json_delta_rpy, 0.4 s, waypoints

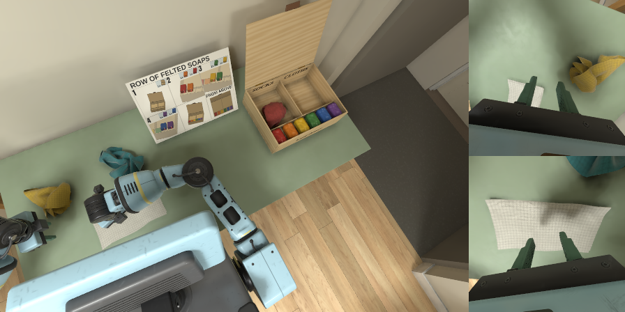R 444 101 891, -1 -1 -100, 31 -95 0, 50. L 492 321 956, 0 0 -100, 100 2 0, 40. Base. Camera 229 -151 1868, 22 -23 -95, -48 -87 10

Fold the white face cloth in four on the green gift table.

{"right": {"position": {"x": -2.4, "y": 0.7, "z": -45.1}, "rotation": {"roll": -0.1, "pitch": 0.0, "yaw": -16.6}}, "left": {"position": {"x": 0.1, "y": 0.1, "z": 0.2}}, "base": {"forward": 0.0, "left": -0.2, "turn_left": 0.0}}
